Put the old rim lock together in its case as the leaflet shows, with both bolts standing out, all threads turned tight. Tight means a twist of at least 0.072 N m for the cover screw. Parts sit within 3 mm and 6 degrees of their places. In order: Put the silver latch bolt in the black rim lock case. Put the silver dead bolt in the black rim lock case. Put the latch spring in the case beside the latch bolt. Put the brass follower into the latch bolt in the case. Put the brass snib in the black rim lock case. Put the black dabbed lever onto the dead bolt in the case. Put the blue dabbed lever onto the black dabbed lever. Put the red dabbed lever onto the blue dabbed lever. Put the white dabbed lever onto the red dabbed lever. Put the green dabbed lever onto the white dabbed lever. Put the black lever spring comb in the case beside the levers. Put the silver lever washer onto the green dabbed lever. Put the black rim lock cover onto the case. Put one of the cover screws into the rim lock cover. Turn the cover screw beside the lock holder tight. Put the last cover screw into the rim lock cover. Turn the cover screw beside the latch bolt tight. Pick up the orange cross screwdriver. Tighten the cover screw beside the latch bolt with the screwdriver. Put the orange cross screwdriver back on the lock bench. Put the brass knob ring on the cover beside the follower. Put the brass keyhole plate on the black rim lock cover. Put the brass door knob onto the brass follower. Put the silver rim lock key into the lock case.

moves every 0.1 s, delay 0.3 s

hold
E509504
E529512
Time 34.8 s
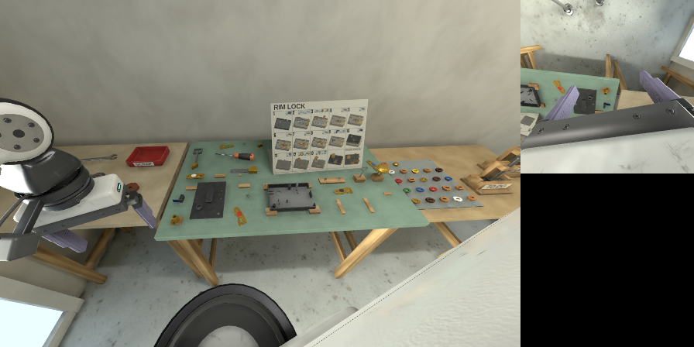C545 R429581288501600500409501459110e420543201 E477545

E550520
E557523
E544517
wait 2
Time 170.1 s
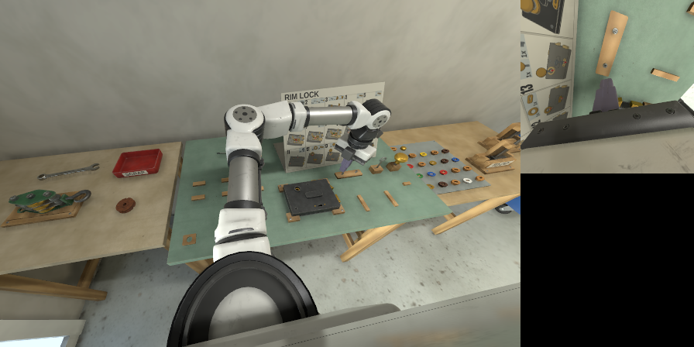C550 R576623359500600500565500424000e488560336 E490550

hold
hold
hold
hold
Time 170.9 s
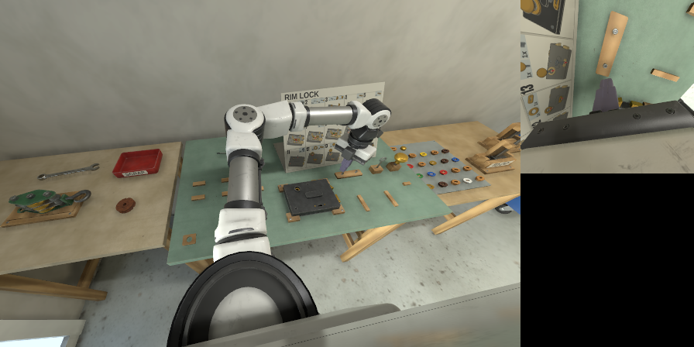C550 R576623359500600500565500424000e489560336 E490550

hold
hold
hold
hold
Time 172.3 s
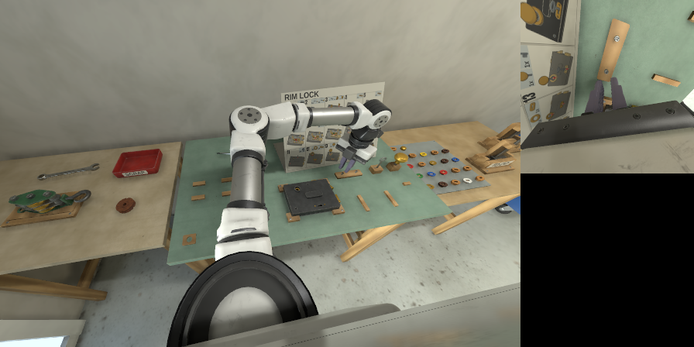C550 R579626362500600500565500424023e493561336 E490550

hold
R500508501
R501515502
R501517502
R501511501
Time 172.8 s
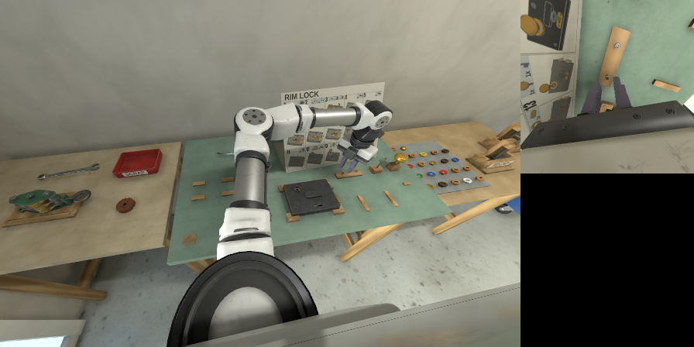C550 R580627362500600500565500424023e494562337 E490550

hold
R499502500
hold
R500500500500500500477
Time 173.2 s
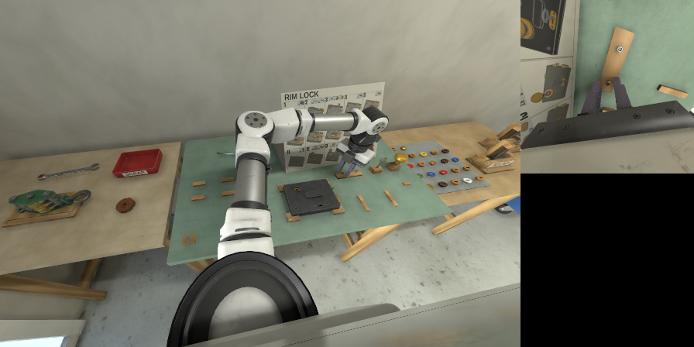C550 R580632363500600500565500424023e494564337 E490550

hold
hold
hold
hold
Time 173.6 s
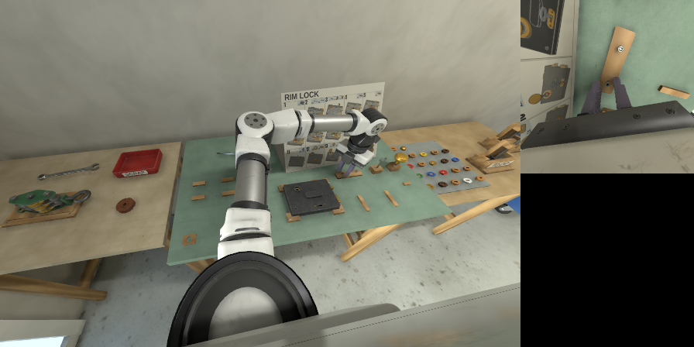C550 R580632363500600500565500424023e494565337 E490550

hold
hold
hold
R500491500
R498482498
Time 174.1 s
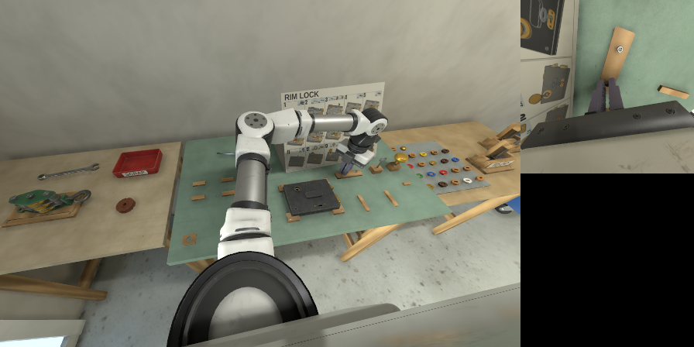C550 R580632363500600500565500424008e494565337 E490550

R488476491
R476476481
R462480470
R452485462
R447490458
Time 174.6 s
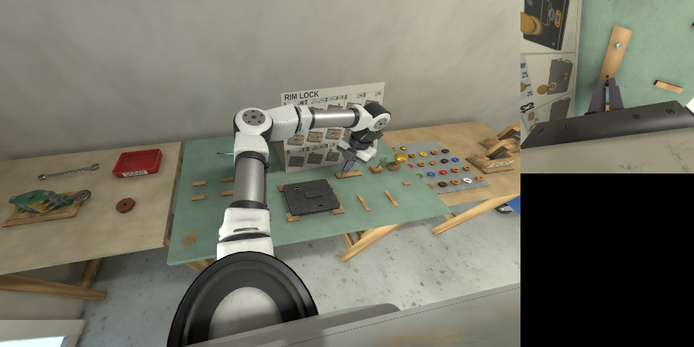C550 R577625361500600500565500424008e488560336 E490550

R446492458
R446494458
R447494458
R450497460
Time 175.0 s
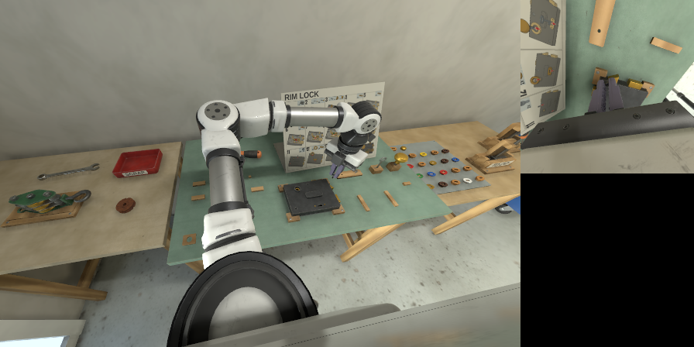C550 R556619344501600500565500424008e467554330 E490550

R455500465e456501474
R463505470
R470510476
R481515485
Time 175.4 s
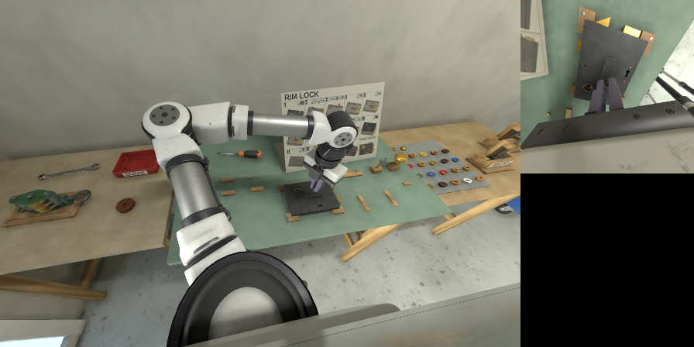C550 R539617329501600500565500424008e446552320 E490550

R490517493
R497512498
R499505499
hold
